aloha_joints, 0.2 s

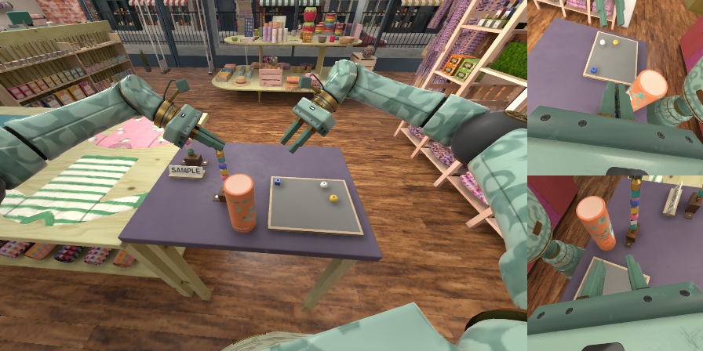R joints 91 46 -82 77 -80 98 -105, 506 -182 1187, -16 70 -70, 97 24 2, 34. L joints 92 22 -87 61 -65 87 -100, 532 5 1196, -24 -78 -58, -96 30 0, 4. Torso joints 431. Base. Camera 117 -20 1472, 70 -16 -70, -23 -97 0
[1.612, 0.377, -1.520, 1.071, -1.134, 1.510, -1.752, 0.04, 1.582, 0.806, -1.424, 1.346, -1.391, 1.713, -1.829, 0.31, 0.431, 0.000, 0.000, 0.000]

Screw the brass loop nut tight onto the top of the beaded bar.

[1.617, 0.356, -1.528, 1.031, -1.136, 1.563, -1.802, 0.00, 1.588, 0.823, -1.426, 1.350, -1.392, 1.734, -1.844, 0.31, 0.431, 0.000, 0.000, 0.000]
